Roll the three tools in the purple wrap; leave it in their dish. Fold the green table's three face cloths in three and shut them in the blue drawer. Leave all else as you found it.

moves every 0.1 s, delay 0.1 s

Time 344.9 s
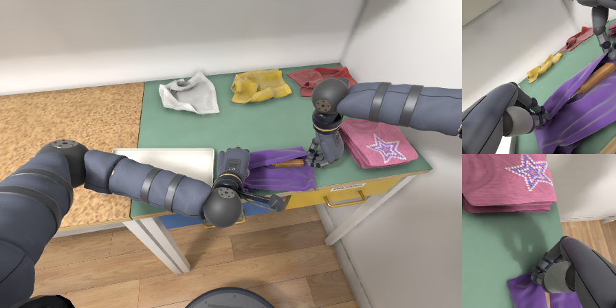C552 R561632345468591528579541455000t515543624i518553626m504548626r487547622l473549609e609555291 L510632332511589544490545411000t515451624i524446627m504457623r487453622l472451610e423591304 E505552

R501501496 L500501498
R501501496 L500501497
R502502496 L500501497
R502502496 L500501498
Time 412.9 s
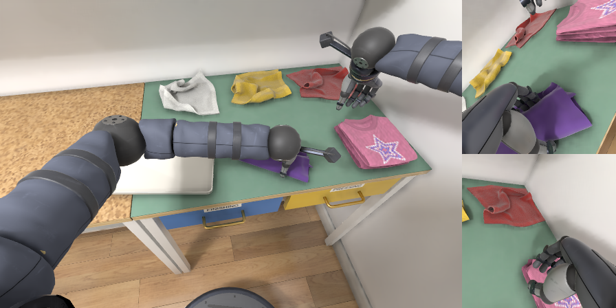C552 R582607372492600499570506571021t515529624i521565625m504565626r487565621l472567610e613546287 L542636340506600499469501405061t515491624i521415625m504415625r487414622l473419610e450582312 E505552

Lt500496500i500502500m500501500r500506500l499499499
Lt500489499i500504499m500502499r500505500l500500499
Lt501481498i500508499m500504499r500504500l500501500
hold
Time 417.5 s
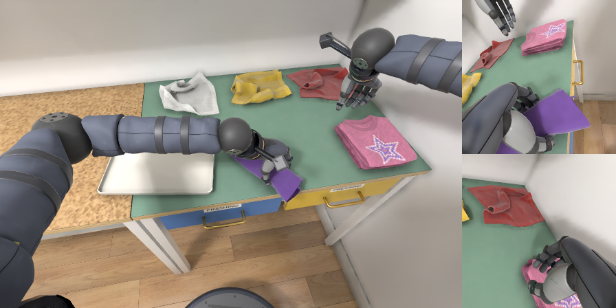C552 R582607372492600499570506571021t515529624i521565625m504565626r487565621l472567610e613546287 L531631326515598485424501435053t516487624i521419625m504419625r487421622l472423609e425578310 E505552

L490499493498512500500
L490499493498512500500
L489499494499512499500e489491499
L489499494499512499500
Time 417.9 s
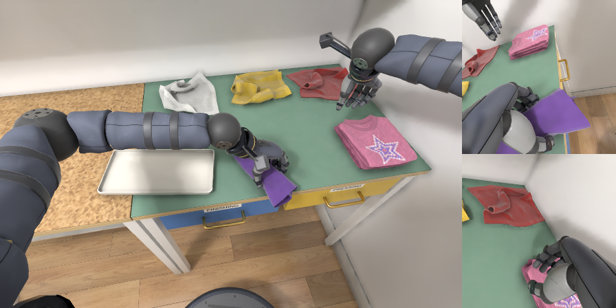C552 R582607372492600499570506571021t515529624i521565625m504565626r487565621l472567610e613546287 L527631323512597481413501450053t516487624i521419625m504419625r487421622l472423609e420575309 E505552

L488498495499512500500
L488498495499512500500
L488499496499512500500
L488499496499512500500
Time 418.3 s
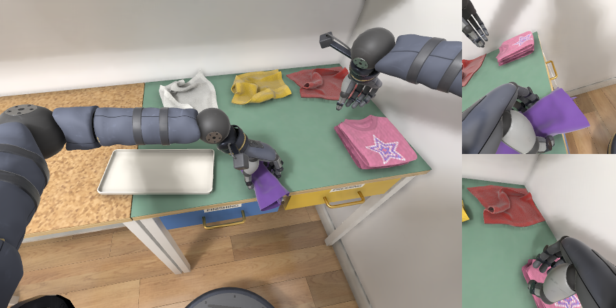C552 R582607372492600499570506571021t515529624i521565625m504565626r487565621l472567610e613546287 L522630321510597478407502464053t516487624i521419625m504419625r487421622l472423609e417573309 E505552

L488499497499512500500
L488499498499512500500
L488498498499512500500
L488498498499512501500
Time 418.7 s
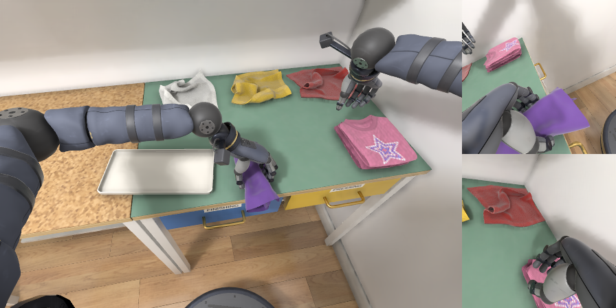C552 R582607372492600499570506571021t515529624i521565625m504565626r487565621l472567610e613546287 L516630319506597476401502484053t516487624i521419625m504419625r487421622l472423609e414574307 E505552

L488499499499512501500
L488499499499512500500
L492500500499507500500
hold
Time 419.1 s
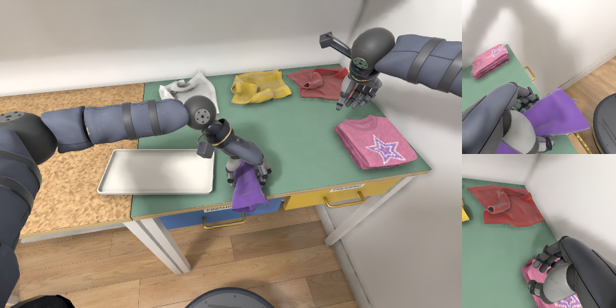C553 R582607372492600499570506571021t515529624i521565625m504565626r487565621l472567610e613546287 L511630319502597474400502499053t516487624i521420625m504419625r487421622l472423609e413575306 E505552

hold
hold
L495498500499505501500
L490497501499511501500
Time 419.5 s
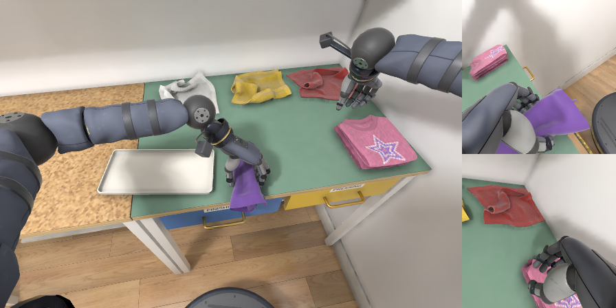C552 R582607372492600499570506571021t515529624i521565625m504565626r487565621l472567610e613546287 L511629319501596473400501502041t516479624i521424625m504422625r487421621l472423609e413575306 E505552

L488499502499512500500t500486497i500508499m500506499r500502500l500503500
L488499502498512500500t499512502i500496501m500500501r500501500l500498500e503498502
L490499502498510501500m500498501
hold
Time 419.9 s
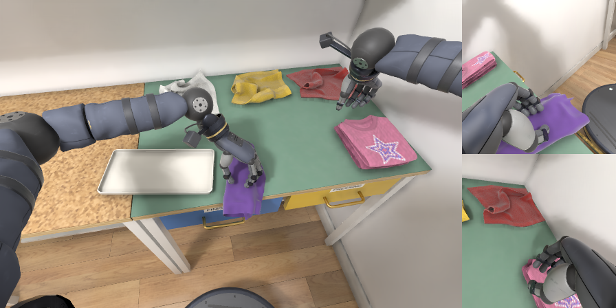C552 R582607372492600499570506571021t515529624i521565625m504565626r487565621l472567610e613546287 L506629320496596472402501519038t515478624i521425625m504425625r487423621l472422609e414575307 E505552

L499500500500501500500
hold
Lt500501500
L500500499502499500500t500509500i500491500m500491500r500491500l500491500
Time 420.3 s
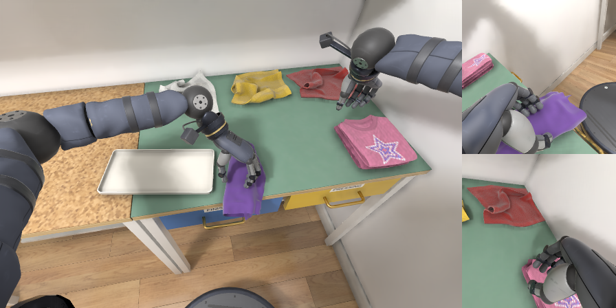C552 R582607372492600499570506571021t515529624i521565625m504565626r487565621l472567610e613546287 L505629320495596472402501520044t515482624i521424625m504424625r487423621l472421609e414575307 E505552

L501499498504498500500t500518500i500483500m500483500r500484500l500484498
L502498498505497499500t500518500i500482500m500482500r500483500l500484497
L502499498506497499500m500489500r500489500
L502499497506497499500
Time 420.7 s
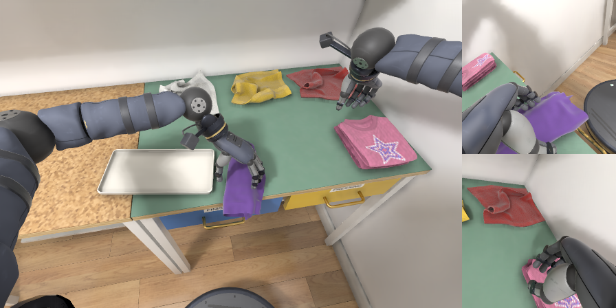C552 R582607372492600499570506571021t515529624i521565625m504565626r487565621l472567610e613546287 L506628319497598479401501517081t515501624i521405625m504405625r487405622l472403606e412574306 E505552

L501499497506497499500
L501500498506497499500
L501500498506497499500
L501499498506497499500
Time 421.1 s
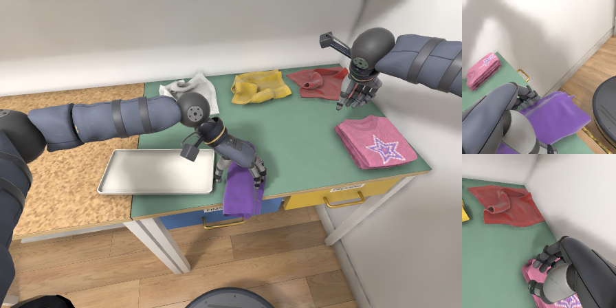C552 R582607372492600499570506571021t515529624i521565625m504565626r487565621l472567610e613546287 L507628319499599488401501512084t515503624i521404625m504404625r487403622l472403606e409573305 E505552

L501499498506497499500
L501500498505498499500
L501500499503499499500
L501501499
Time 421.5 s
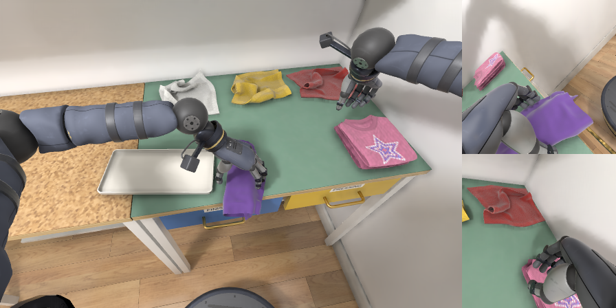C552 R582607372492600499570506571021t515529624i521565625m504565626r487565621l472567610e613546287 L507628318501600495400501509084t515503624i521404625m504404625r487403622l472403606e407572304 E505552

L501502499
L501502499
L501502500
L501503500
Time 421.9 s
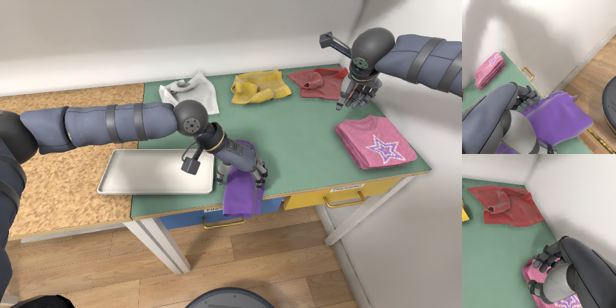C552 R582607372492600499570506571021t515529624i521565625m504565626r487565621l472567610e613546287 L507629318501600495400501509084t515503624i521404625m504404625r487403622l472403606e407572304 E505552

L501503500
L500502500
L500501500
hold
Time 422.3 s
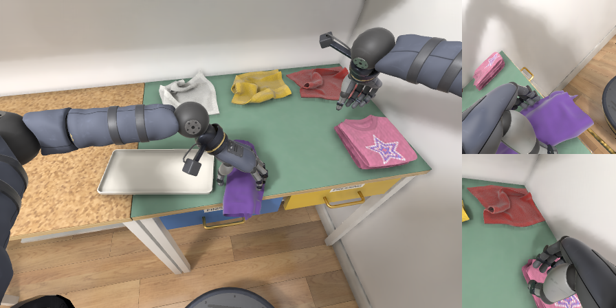C552 R582607372492600499570506571021t515529624i521565625m504565626r487565621l472567610e613546287 L508630318501600495400501509084t515503624i521404625m504404625r487403622l472403606e408573304 E505552

hold
L500503500
L500506499
L500507499
L500507500
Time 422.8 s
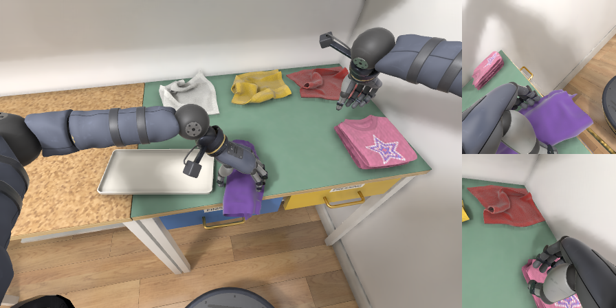C552 R582607372492600499570506571021t515529624i521565625m504565626r487565621l472567610e613546287 L508632318501600495400501509084t515503624i521404625m504404625r487403622l472403606e408574304 E505552

L500507500e501499501
L500506500e499499500
L500503500
hold
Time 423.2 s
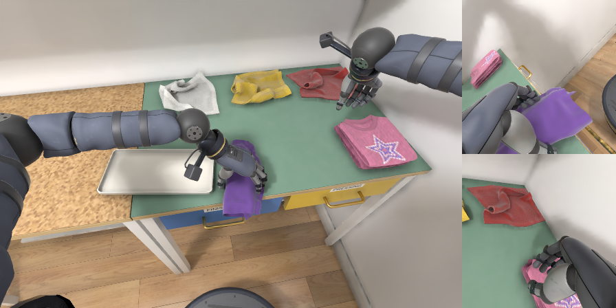C552 R582607372492600499570506571021t515529624i521565625m504565626r487565621l472567610e613546287 L508635318501600495400501509084t515503624i521404625m504404625r487403622l472403606e408575304 E505552

hold
L500501500
L500503500
L500504500
L500503500
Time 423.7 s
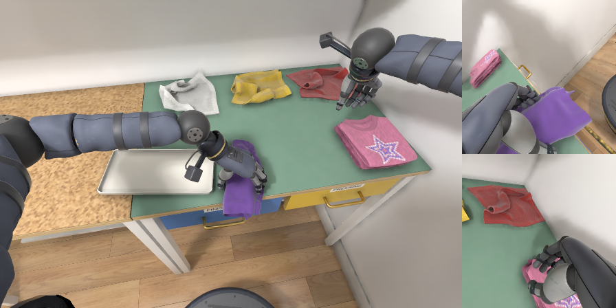C552 R582607372492600499570506571021t515529624i521565625m504565626r487565621l472567610e613546287 L508636318501600495400501509084t515503624i521404625m504404625r487403622l472403606e408575304 E505552

hold
L499501500
hold
hold
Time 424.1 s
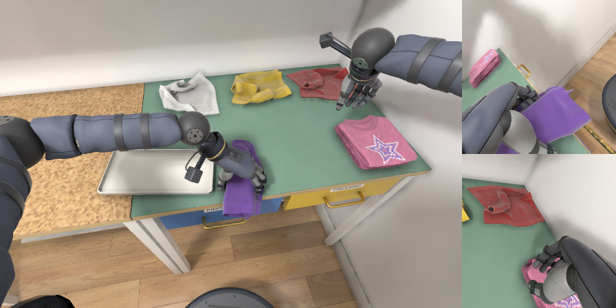C552 R582607372492600499570506571021t515529624i521565625m504565626r487565621l472567610e613546287 L508636318501600495400501509084t515503624i521404625m504404625r487403622l472403606e408575304 E505552

Lt500497500i500502500m500502500r500501500
Lt500489500i500510500m500510500r500510500l500507503
Lt500487500i500512500m500512500r500511500l500509503
Lt500488500i500512500m500512500r500511500l500510502
Lt500489500i500511500m500512500r500511500l500512501
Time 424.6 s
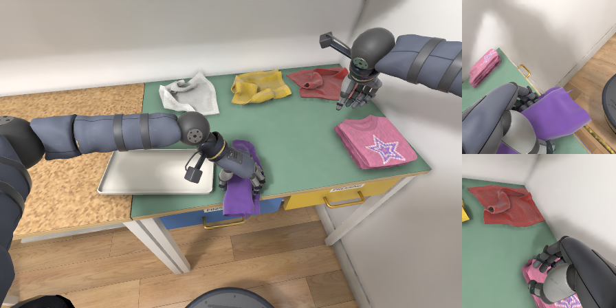C552 R582607372492600499570506571021t515529624i521565625m504565626r487565621l472567610e613546287 L508636318501600495400501509062t515492624i521414625m504413625r487413622l473411609e408575304 E505552

Lt500495500i500503500m500502500r500506500l500506500
Lt501487498i500506499m500503499r500505500l500505500
Lt501478497i500510499m500504499r500504500
Li500511499m500505499r500505500l500502500
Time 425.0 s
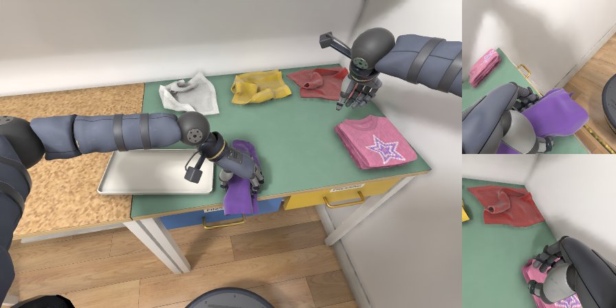C552 R582607372492600499570506571021t515529624i521565625m504565626r487565621l472567610e613546287 L508636318501600495400501509053t516487624i521419625m504419625r487419622l473420609e408575304 E505552

Lt501478497m500506499l500502500
Li500512499r501503499l500502500
Lr501503499l500502500
hold
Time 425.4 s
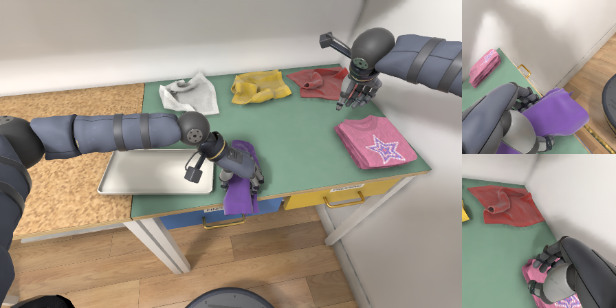C552 R582607372492600499570506571021t515529624i521565625m504565626r487565621l472567610e613546287 L508636318501600495400501509053t516487625i521419625m504419625r487420622l473422609e408575304 E505552

hold
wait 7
L500501500
hold
hold
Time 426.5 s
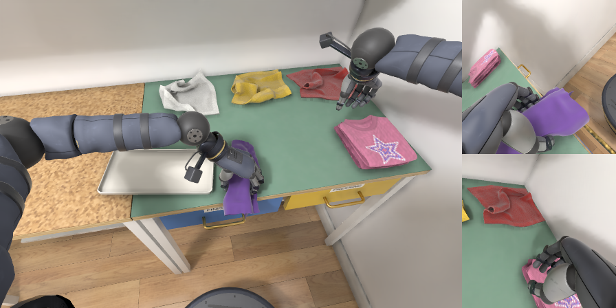C552 R582607372492600499570506571021t515529624i521565625m504565626r487565621l472567610e613546287 L508636318501600495400501509053t516487625i521419625m504419625r488420621l473423609e408575304 E505552

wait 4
L501496501495500501500
L501490502490500501500
L499487504488501501500m501506499
L496486505488504501500
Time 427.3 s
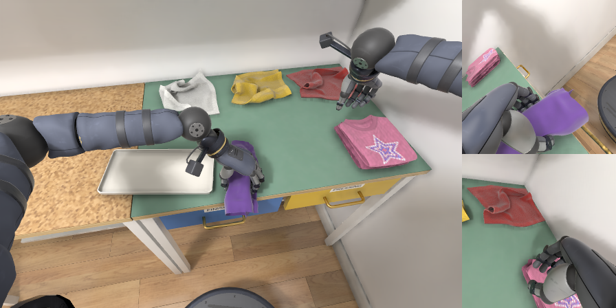C553 R582607372492600499570506571021t515529624i521565625m504565626r487565621l472567610e613546287 L508634318500599485400501509053t516487625i521419625m504419625r488420621l473423609e410575305 E505552

L492487506490509502500
L488490506492512502500m500506499
L485493505494515501500
L483496505497518501500
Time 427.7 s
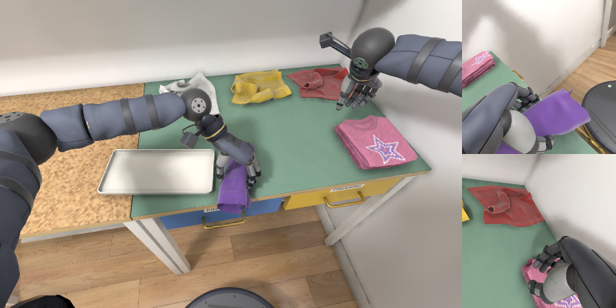C552 R582607372492600499570506571021t515529624i521565625m504565626r487565621l472567610e613546287 L503629320494596472403501523053t516487625i521419625m504419625r488420621l473423609e414575307 E505552

L482498505499519501500
L482499505500518501500e508495505
L482499506500518500500e508494505
L481499506500519500500
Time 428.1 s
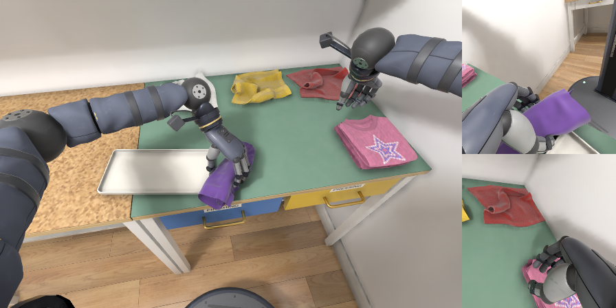C552 R582607372492600499570506571021t515529624i521565625m504565626r487565621l472567610e613545287 L495628323486595473413501549053t516487625i521419625m504419625r488420621l473423609e417574309 E505552

L481499505500519501500
L480499505500518501500
L479499506500518501500
L477499506500518500500
